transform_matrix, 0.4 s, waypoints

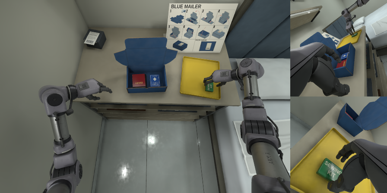R 514 -488 847, 10 -3 -100, 33 94 1, 62, tips 15 8 124, 24 85 125, 5 85 125, -11 40 66, -27 38 60. L 491 166 974, 11 -32 -94, -32 89 -34, 40, tips 15 -9 124, 24 -84 126, 5 -43 74, -11 -40 66, -27 -38 59. Base. Head -9 69. Camera 215 -8 1576, 36 -5 -93, -15 -99 0
right matrix: -0.940 0.328 0.096 0.514 0.327 0.945 -0.027 -0.488 -0.100 0.006 -0.995 0.847; gripper: 0.062; thumb: 0.015 0.008 0.124; index: 0.024 0.085 0.125; middle: 0.005 0.085 0.125; ring: -0.011 0.040 0.066; little: -0.027 0.038 0.060
left matrix: -0.942 -0.316 0.112 0.491 -0.335 0.887 -0.318 0.166 0.002 -0.337 -0.941 0.974; gripper: 0.040; thumb: 0.015 -0.009 0.124; index: 0.024 -0.084 0.126; middle: 0.005 -0.043 0.074; ring: -0.011 -0.040 0.066; little: -0.027 -0.038 0.059
base: 0.000 0.000 0.000
head: -0.150 1.200

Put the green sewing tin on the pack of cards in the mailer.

right matrix: -0.937 0.335 0.096 0.514 0.334 0.942 -0.030 -0.488 -0.101 0.004 -0.995 0.818; gripper: 0.061; thumb: 0.015 0.009 0.124; ring: -0.011 0.041 0.066
left matrix: -0.942 -0.316 0.112 0.491 -0.335 0.886 -0.319 0.166 0.002 -0.338 -0.941 0.974; thumb: 0.015 -0.008 0.124; ring: -0.012 -0.040 0.066
head: -0.149 1.200
